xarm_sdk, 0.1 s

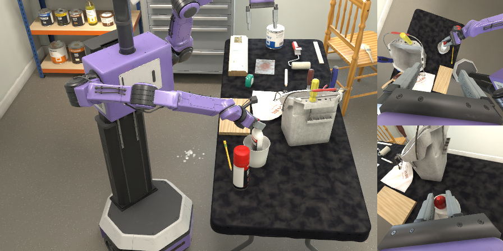R 498 324 951, 16 74 -65, 98 -21 0, 29. L 351 467 1296, 35 -25 -90, -61 -79 -1, 94. Camera 1484 -793 2139, -62 47 -63, 63 78 -4
right.set_servo_cartesian([497.6, 323.7, 951.5, 179.7, -49.3, 78.4])
right.set_gripper_position(264)
left.set_servo_cartesian([350.7, 467.0, 1295.5, -179.1, -25.7, -37.8])
left.set_gripper_position(850)

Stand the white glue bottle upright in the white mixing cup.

right.set_servo_cartesian([497.0, 323.2, 911.2, 179.8, -49.3, 78.2])
right.set_gripper_position(218)
left.set_servo_cartesian([350.4, 466.7, 1295.7, -179.1, -25.8, -37.8])
